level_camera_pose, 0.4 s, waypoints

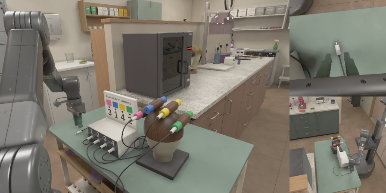R -366 455 858, 0 100 0, -74 0 67, 28. Base. Camera 1327, -1 34 94, 100 3 0
R409614464500600500426500567028 B500500500

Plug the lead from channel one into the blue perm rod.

R408623464500600500419500558028
